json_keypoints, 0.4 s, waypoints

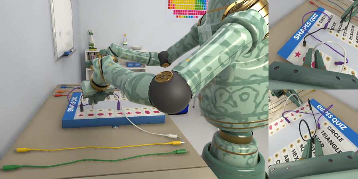R 582 -151 94, 10 70 -70, 99 -15 -1, 11. L 575 77 85, 38 -58 -72, -83 -55 1, 11. Base. Camera 328 891 359, 10 -96 -26, -99 -11 1
{"right": {"points": [570.6, -235.0, 178.5, 567.2, -148.4, 94.1, 597.4, -152.8, 93.8]}, "left": {"points": [528.7, 146.8, 170.9, 561.8, 68.5, 84.8, 587.3, 85.5, 84.6]}, "base": [0.0, 0.0, 0.000]}

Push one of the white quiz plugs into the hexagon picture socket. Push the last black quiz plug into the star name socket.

{"right": {"points": [579.7, -181.4, 165.1, 577.1, -92.0, 84.6, 597.2, -93.9, 84.3]}, "left": {"points": [538.2, 132.2, 169.5, 576.3, 56.8, 83.7, 593.3, 68.2, 83.6]}, "base": [-0.1, 0.1, 0.001]}
